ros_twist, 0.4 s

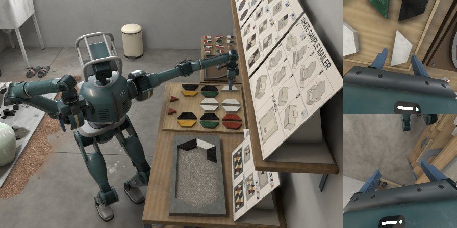R 320 -266 1161, 0 0 -100, 0 100 0, 110. L 205 782 894, -1 -1 -100, -76 65 0, 63. Base. Camera 1554 -581 2130, -66 44 -61, 57 82 -3

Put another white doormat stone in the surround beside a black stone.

right_twist: {linear: {x: 0.000, y: 0.000, z: 0.000}, angular: {x: 0.00, y: 0.00, z: 0.00}}
right_gripper: {position: 0.110}
left_twist: {linear: {x: -0.005, y: 0.006, z: -0.005}, angular: {x: -0.01, y: 0.00, z: 0.02}}
left_gripper: {position: 0.063}
cmd_vel: {linear: {x: 0.000, y: 0.000}, angular: {z: 0.000}}
